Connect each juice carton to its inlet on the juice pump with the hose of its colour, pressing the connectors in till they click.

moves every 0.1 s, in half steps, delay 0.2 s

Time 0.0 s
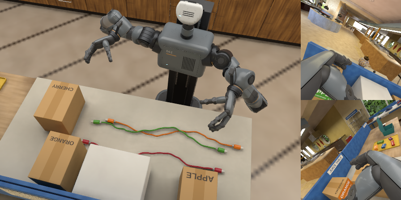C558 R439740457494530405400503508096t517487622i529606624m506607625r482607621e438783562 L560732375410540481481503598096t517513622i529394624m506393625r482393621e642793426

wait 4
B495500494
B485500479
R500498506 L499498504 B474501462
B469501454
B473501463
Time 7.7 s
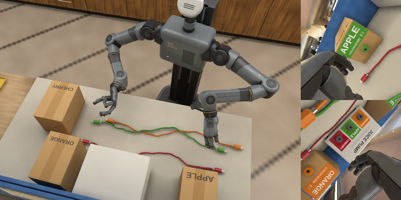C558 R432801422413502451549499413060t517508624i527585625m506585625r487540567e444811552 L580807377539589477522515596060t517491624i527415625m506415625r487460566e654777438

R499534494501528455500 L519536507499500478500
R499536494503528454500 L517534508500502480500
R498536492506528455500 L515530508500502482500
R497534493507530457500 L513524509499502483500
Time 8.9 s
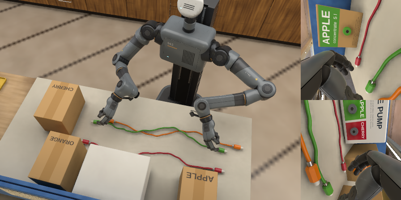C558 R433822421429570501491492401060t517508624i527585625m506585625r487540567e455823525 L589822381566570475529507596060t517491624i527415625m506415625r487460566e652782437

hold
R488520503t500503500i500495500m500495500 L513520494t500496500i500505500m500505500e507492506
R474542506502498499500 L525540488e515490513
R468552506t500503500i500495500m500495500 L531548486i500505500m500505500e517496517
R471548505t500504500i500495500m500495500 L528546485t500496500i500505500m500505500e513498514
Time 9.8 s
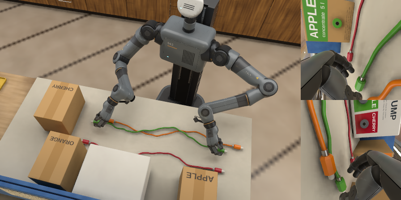C558 R425835423429571501491493401046t517514624i526577625m506576625r487540567e455825532 L596834378566570475529507596046t517485624i526423625m506423625r487460566e655782441

R500508500t500505500i500495500m500495500 L500508500t500496500i500505500m500505500
Rt500505500i500495500m500495500 Lt500495500i500505500m500505500
Rt500505500i500495500m500495500 Lt500495500i500505500m500505500
Rt500505500i500495500m500495500 Lt500495500i500505500m500505500
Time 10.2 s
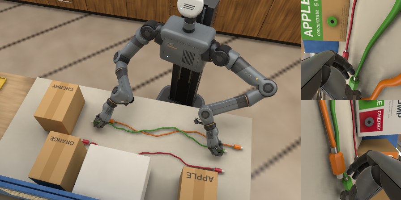C558 R425838422429571501491493401035t517519624i526571625m506570625r487540567e456825532 L597837377566570475529507596035t517481624i526429625m506429625r487460566e655783441

Rt500506500i500495500m500495500 Lt499495500i499505500m500505500
Rt499506500i499495500m500495500 Lt499494500i499505500m500505500
Rt499506500i499495500m500495500 Lt500494500i499506500m500505500
Rt500506500i499494500m500495500 Lt500494500i499506500m500505500
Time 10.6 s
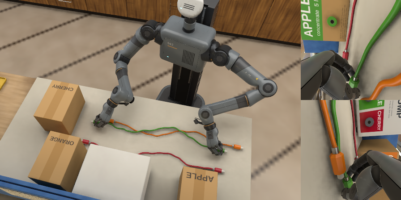C558 R425838422429571501492493401023t517525624i525565625m506564625r487540567e456825532 L596837377566571475529507596023t517475624i525435625m506436625r487460566e655783441

Rt500501500i500499500m500495500 Lt500499500i500501500m500505500
Rm500494500 Lm500506500
Rt501510497i499494498m500497498r500500499 Lt501490497i499506498m500503498
Rt502522494i499489497m500494496r500500497 Lt502478494i499512497m500506496r500500498
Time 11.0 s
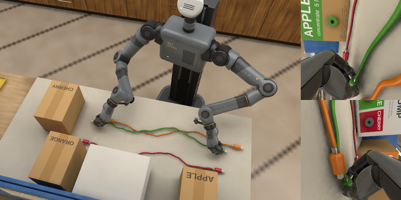C558 R425838422429571501492493401018t516527625i525562625m506559625r487540567e456825532 L596837377566571475529507596018t516473625i525438626m506440625r487460566e655783441

Rt503531489i499484495m500489494 Lt504469489i499516495m500511494r500500497
R500496500t504532488i499483494m500487493r500500497 L500498500t504469488i499517494m500514493r500500497
R502480499m500485492r500500497 L499480498i499518493r500500497
R504458498500498500500t505529489i499482493r500500497 L497456493502502499500m500515492r500500497
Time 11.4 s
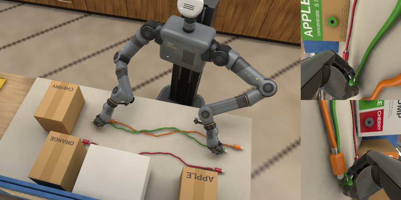C558 R425838423429571501492493401015t515530624i525562625m506560625r487540565e456825532 L596837377566571475529507596015t515470624i525438626m506440625r487460564e655783441

R506434495503492501500r500500497 L492432484506510495500r500500497
R512418492503484501500r500500497 L489416476511518490500
R518410487504478500500 L483408473515524489500t506471489m500516492r500500497
R525408484506474499500t506530489r500501497 L476408472516528488500e495450489
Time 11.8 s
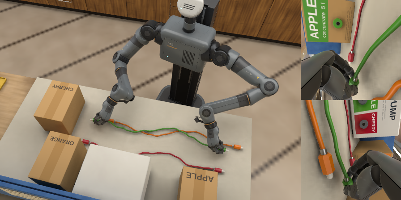C558 R426827422429570499496494400014t515530624i525562625m506560625r487540561e453822529 L595826375567570474533503594014t515470624i525438626m506440625r487460561e656776440

R530408479504470500500 L472412473516530488500
R533414476504468500500 L471420476517530490500r500499499
R534422473506466499500r500501499 L470428483517530490500
R537430471506466499500 L470436488515530491500
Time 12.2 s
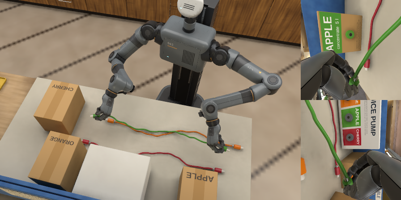C558 R432808417430571487516498401014t515530624i525562625m506560625r487541558e447815522 L590807369567567469552488585014t516470624i525438626m506440625r487460558e654768438

R540442472504466500500 L468446493514532491500r500499499
R542452472504466500500 L468452497514534491500
R539462471504466500500 L470464501512534492500
R539470471504466500500 L469474504511532495500
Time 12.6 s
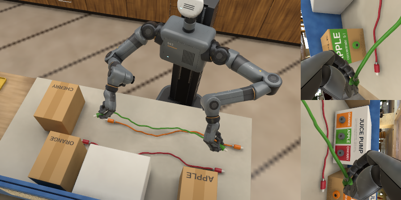C558 R441794411435571472541502409014t515530624i525562625m506560625r487542557e445808515 L583794367564567461568475569014t516470624i525438626m506440625r487458557e651765435

R543482469504466500500 L468484506511534495500
R546494470504464498500 L468494508508534494500
R544506471502464499500 L469506510506534495500
R544516471503466501500 L469518510506536495500
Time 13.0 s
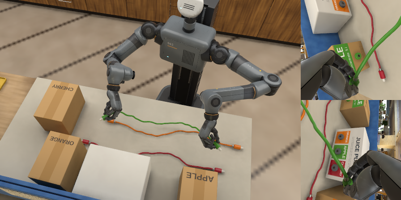C558 R450788403444572459563505422014t515530624i525562625m506560625r487542557e445803509 L576789367556567451582466547014t516470624i525438626m506440625r487458557e650764434

R546528470501466502500 L471530509506536493500
R547540469501466502500 L473540508504536494500
R546554470501466502500 L474552506502536495500
R546564470501464502500 L475560503502536495500
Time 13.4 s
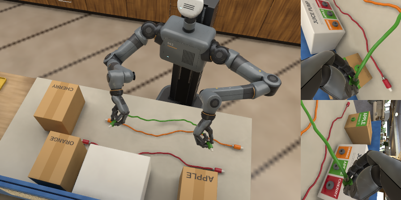C558 R460793397455572447580507441014t515530624i525562625m506560625r487542557e447804506 L569794369545567440589460523014t516470624i525438626m506440625r487458557e650766434

R544576471501466502500 L476572500502534495500
R537580471501468502500 L478580495500534496500
R530576475499472503500 L482580489499532494500
R523568478499476503500 L485574487499528494500
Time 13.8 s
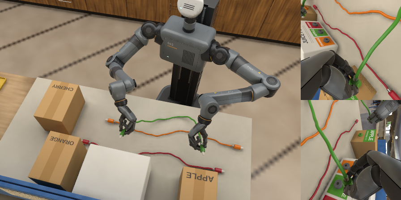C558 R470807390469572438593508463014t515530624i525562625m506560625r487542557e450807504 L563808369531566431590456499014t516470624i525438626m506440625r487458557e650771434

R513558481499478503500t507529489m500484491r500501499 L491564485498524496500
R506542484499482503500 L492548484499518498500
R503522492 L497526488499510498500t507471489m500516491r500499500
hold
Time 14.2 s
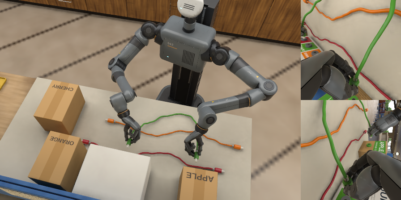C558 R475821384479571433597510480014t516530624i525562625m506559625r486543556e452809503 L560823365519564426586453482014t516470624i525438626m506440625r487458557e649777433

hold
hold
hold
hold
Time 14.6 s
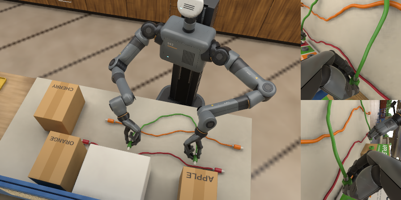C558 R475823384480571432598511482015t517529624i525562625m506559625r486543556e452809502 L560825364518564425585452480015t518470624i525438626m506440625r486457557e649777433

hold
Rt504530489
R500500500 Lt503471489
R491502491502498499500 L501498488502500499500
R481502478504498500500 L504496471504500498500
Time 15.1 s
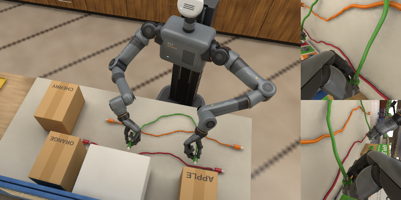C558 R475823384480571432598511482015t517529624i525562625m506559625r486543556e452809502 L560825364518564425585452480015t518470624i525438626m506441625r486457557e649777433

R476504472506500499500 L508496461504500500500
R475506470506500499500 L507496459504500500500
R481504474 L504496467
R490500478 L500496476
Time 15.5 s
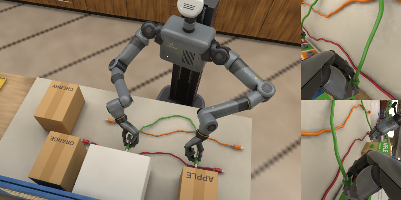C558 R471824379481573435598511483015t517529624i525562625m506559625r486543556e454805497 L561824358518565427585452478015t517470624i525438626m506440625r486457557e646778431

R496500486 L498498486
hold
hold
hold
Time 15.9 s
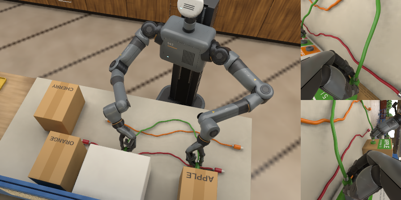C558 R469825375481574435598511484015t517529624i525562625m506559625r486543556e455803494 L561824353518566427585452478015t517470624i525438626m506440625r486457557e645778430

hold
hold
R501498497t504534486i498480492m500483490 L499500498t504466486i498521491m500518490
R500498496t505542479i498475489m500479487 L499502494497498499500t505459479i498526488m500521487
R499498494t506543478m500478487 L498500492t506457479m500522487
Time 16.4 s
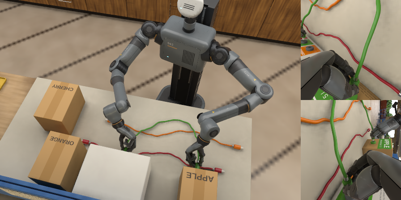C558 R469824375481574435598511483015t517529624i525562625m506559625r486543556e455803494 L561824353518566427585452478015t517470624i525438626m506440625r486457557e645778430

R498500490m500477486 L498500490t507457478i498526488
R497500488 L499500487m500523486
R497500488i498474488 L500500487
R493500485 L501500484
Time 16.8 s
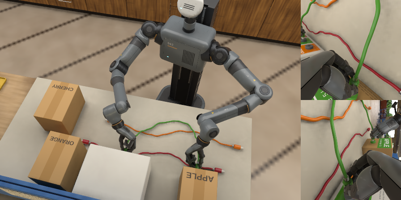C558 R469824373481574435598511483014t515531623i525562625m506560625r486543556e456802492 L561824351519565427585452480014t515470624i525439625m506440625r486457557e643779429

R492500482 L501500479e496496497
R489502476 L503502474e493496494
R488504475498502501500 L504502471e493498494
R487502473 L503500470
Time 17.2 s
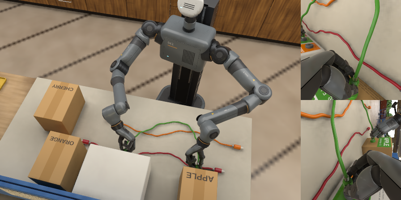C558 R468824372481574435598511484014t515531623i525562625m506560625r486543556e457800490 L561823349519565427585452479014t515469623i525438625m506440625r486457557e642779428

R484504466t507543478i498475489m500478487 L503502463498498501500
R482506462 L503504459t507458478m500522488
R484506461 L504504456
hold
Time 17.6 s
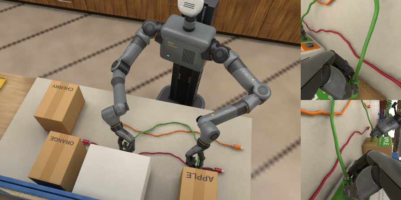C558 R468824371482574436598510484014t517532623i525563626m506561626r486543556e458799487 L561823348518566427585453479014t517468623i525437626m506439625r486457557e641779427

R488504475 L504504467
R495504485 L501502484
R501502493 L501502493
R501502493 L499502494
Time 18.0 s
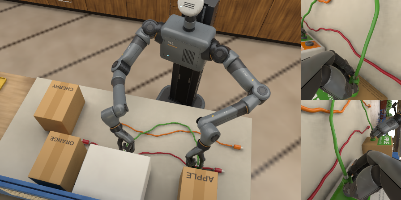C558 R467824370481574435598511484013t518533623i525565626m506562626r486543556e458799488 L561823347518566427585453479014t517467623i525436626m506438626r486457557e641779427

hold
R500500491
R500500491 L498502492
R498500492t504532485i498479492m500482490 Lt504468486i498521492m500518491
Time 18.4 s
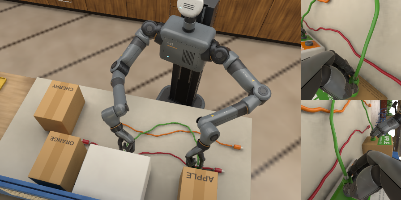C558 R467824370481574435598511483014t518533623i525564626m506561626r486543556e457800489 L561823347519565427586452480014t517467623i525436626m506438626r486457557e642779428

R502500495t501511496i499493498m500494497 L498502496t501488496i499507498m500506497
R505498497t500499500i500501500m500501500 L499500498t500501500i500499500m500499500
Rt500499500m500502500 Lt500501500i500499500m500498500
R506496499t500499500i500502500m500503500 L498498501t500501500i500499500m500497500
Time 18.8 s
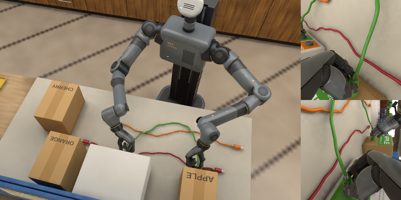C558 R468824370480573435598511483015t517532623i525565626m506561626r486543556e457800489 L561823347519565427586452480015t517468623i525435626m506438626r486457557e642779428

R508484507t500499500i500502500m500504500 L494486511t500502500i500498500m500497500
R508466516t500497500i500505500m500506500r500499502 L489470523t500505500i500495499m500494500r500501501
R500448529497502499500t499491499i501508499m500510499r500499505 L488460530497490503500t500510500i501492499m500491499r500501505
R489438538496506500500t499487500i501511499m500513499r500499505 L492460530492480506500t500514500i501489499m500487499r500503507
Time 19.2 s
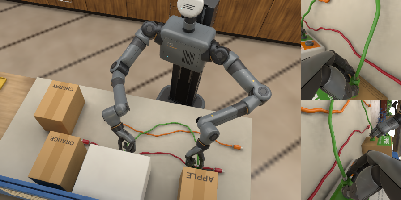C558 R469822371481573435598511483021t518528624i525567626m506565626r486543556e456800490 L560822349519565426586452480021t517471623i525433626m506435626r486457557e642778428

R472442539488512499500t499484500i501514499m500515499r500499505 L497470526489474510500t500516500i501487499m500485499r500502507
R455452536480520500500t500483501i501516500m500516500r500499505 L502476519488470512500t500513500i501489499m500488499r500501505
R447468533478526499500t500486500i501513500m500513500r500499505 L505482515486468513500i501493500m500493500
R445480530477526498500 L506484513486468513500
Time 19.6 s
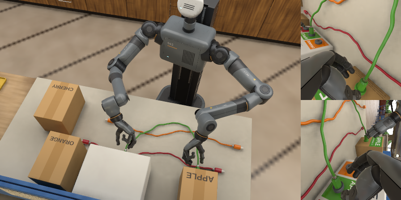C558 R465809378476569432597509476051t517514624i527581625m506581625r487541562e450803499 L559814355526562426590457496051t517486623i527419625m506420625r487460564e644777429

R445490528479526497500m500504500 L508488512486466513500t500501500r500500501
R446500525480528496500 L511488510488466512500
R447508525481528493500 L511490510488468512500
R449512524481528493500 L511492510488468512500
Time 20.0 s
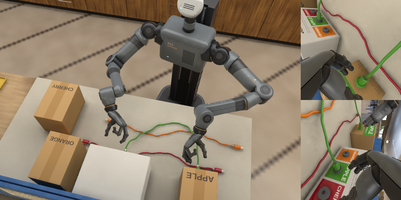C558 R452805385463558428590502456072t517503624i528591625m506591625r487540566e448810511 L561811357539558428592466522061t517492623i527414625m506415625r487460566e645780430

R451518523485530492500e525544535 L513494509489466514500
R452520520487530491500e532544525 L515494508489466514500
R454524519490532489500 L516496506489468514500
R458524519495532489500 L516498506489468514500
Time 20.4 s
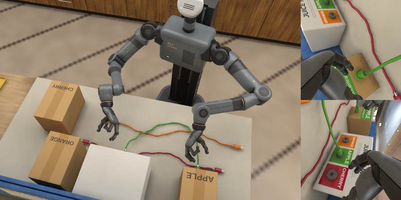C558 R440808390451553430578490438073t517502623i528591625m506591625r487540566e452818519 L564809360550557434586479546061t517492623i527414625m506415625r487460567e644784430

R462524518497532488500 L516500506489468514500
R464524517499532489500 L519500507491466513500
R465522514501534488500 L522502505491466513500
R467520513504534489500 L521506503493468514500
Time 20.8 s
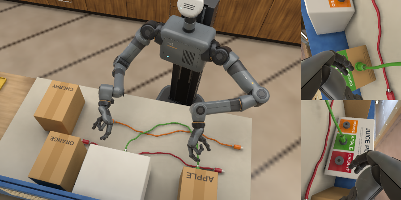C558 R431814394441555441560482422073t517502623i528591625m506592625r487540566e459825520 L568809361558558443574492567061t517492623i527414625m506415625r487460567e642788430

R471518514505532491500 L525510502493466514500
R473514513507532490500 L527514501495466513500e490514498
R474512510507532490500 L528520498497466512500
R477510508507532490500 L531526495500466513500
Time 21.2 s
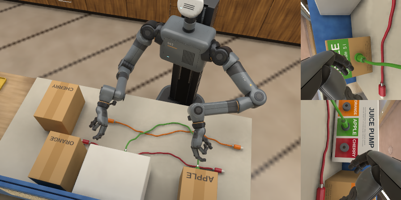C558 R424819398433561458538480410073t517502623i528591625m506592625r487540566e466829516 L573810362565562455555503584061t517492623i527414625m506415625r487460567e640792430

R481508507507528492500 L529532491501468511500
R486504502508524494500 L528534489502472508500
R489504501507520497500 L523534487503478507500
R496502500505516497500 L516530486503482505500
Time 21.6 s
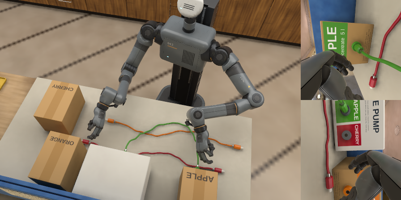C558 R419821400430568477516484403073t517502623i528591625m506592625r487540566e469828510 L579817361568568471533507594061t517492623i527414625m506415625r487460567e638796431

R498500501504510498500 L509518491
R500500500
R500500500 L500498500500500500500
hold
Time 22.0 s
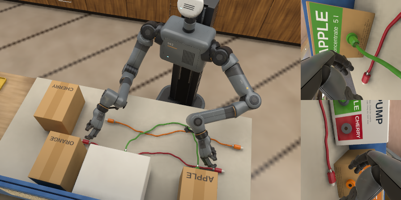C558 R418822401430570487506487401073t517502623i528591625m506592625r487540566e470827507 L583822359568570479522507597061t517492623i527414625m506415625r487460567e637798431

R499500498500502500500 L499500498
R497506495500510500500 L506506489
R495510489500520500500 L512512479
R494514487500526500500 L518516472
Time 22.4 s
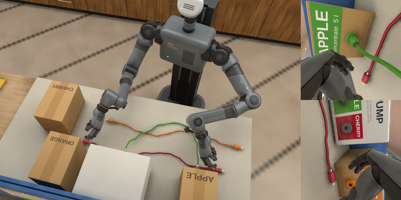C558 R418822400430570488504487401073t517502623i528591625m506592625r487540566e471827506 L583822359568570479522507597061t517492623i527414625m506415625r487460567e636798431

R493516486500528500500 L517520470
R491524486500526500500e505486478 L514524474
R491530486498522501500e491484486 L510526480
R491534491499514503500e491492495 L507526486
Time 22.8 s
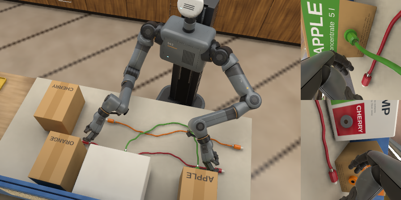C558 R417825398429571501486487402073t517502623i528591625m506592625r487540566e473825500 L586826353568570480522507597061t517492623i527414625m506415625r487460567e637798431

R495532494 L505522491
R496522497 L503514496
R500508500 L502504499499500503500
hold
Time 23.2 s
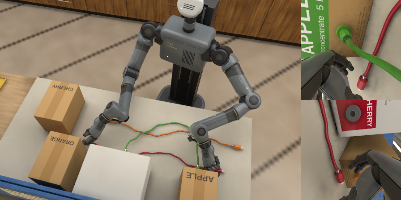C558 R415832396429570507477487404073t517502623i528591625m506592625r487540566e472824500 L588831350568570480522507597061t517492623i527414625m506415625r487460567e637799431

L500498500500500500500
hold
hold
R494516496499500498500t500506500i500496500m500495500 L504516500t500494500i500504500m500505500
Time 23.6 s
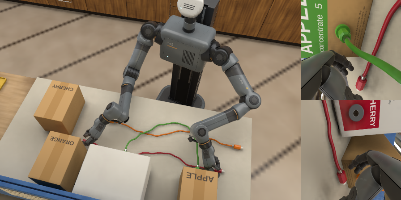C558 R415832396429570507477487403073t517502623i528591625m506592625r487540566e472824500 L588831350568571479522507597061t517492623i527414625m506415625r487460567e637799431

R490530493 L508530498
R492530493m500495500 L506530499i500504500m500505500
R498518492498498501500t500505500i500496500m500495500 L502518499t500496500i500505500m500505500
R499510494496498502500t500505500i500496500m500495500 L500508500t500496500i500505500m500505500
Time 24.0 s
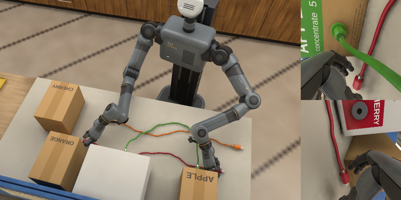C558 R414836396429570507477487404064t517507623i527588625m506587625r487540566e472824500 L589835350568571480522507597052t517487623i527418625m506419625r487460567e637801432

R498506492i500496500m500495500 L500504500i500505500m500505500
R499502494t500504500i500496500m500495500 Lt500496500i500505500m500505500
R500500496t501504500i500496500m500495500 Li499506500m500505500
Rt500504500i500496500m500494500 Lt500496500i499506500m500506500
